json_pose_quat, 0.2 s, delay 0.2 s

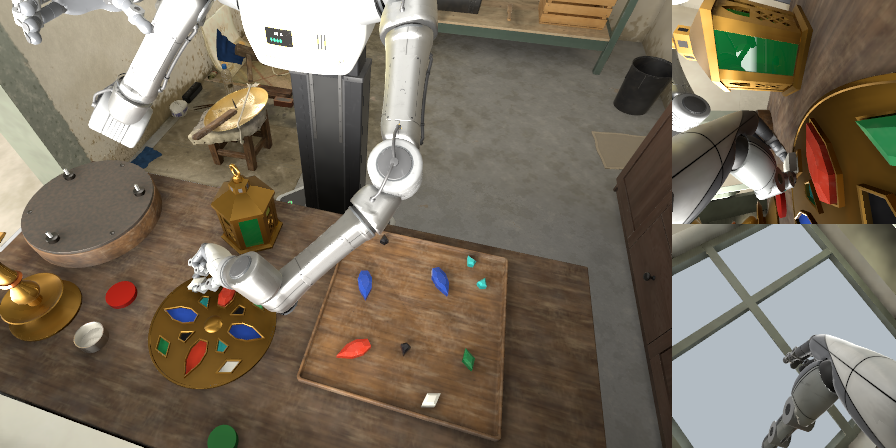R 594 -77 590, 73 67 -13, 67 -69 28, 104, tips 9 -10 133, 25 112 135, 7 113 135, -11 113 131. L 628 -93 26, 33 -66 -67, 87 50 -6, 7, tips 16 -34 134, 18 -66 135, 7 -48 68, -11 -47 60. Base. Camera 995 356 806, -60 -19 -77, -28 96 -2
{"right": {"position": [0.594, -0.077, 0.590], "rotation": [0.149, -0.656, -0.368, -0.642], "gripper": 0.104, "thumb": [0.009, -0.010, 0.133], "index": [0.025, 0.112, 0.135], "middle": [0.007, 0.113, 0.135], "ring": [-0.011, 0.113, 0.131]}, "left": {"position": [0.628, -0.093, 0.026], "rotation": [0.335, 0.449, 0.797, -0.225], "gripper": 0.007, "thumb": [0.016, -0.034, 0.134], "index": [0.018, -0.066, 0.135], "middle": [0.007, -0.048, 0.068], "ring": [-0.011, -0.047, 0.060]}, "base": [0.000, 0.000, 0.000]}

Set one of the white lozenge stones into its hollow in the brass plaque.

{"right": {"rotation": [0.148, -0.657, -0.367, -0.642]}, "left": {"position": [0.628, -0.093, 0.020], "rotation": [0.340, 0.441, 0.800, -0.222], "gripper": 0.000, "thumb": [0.018, -0.049, 0.129], "index": [0.020, -0.051, 0.130], "ring": [-0.011, -0.046, 0.061]}}
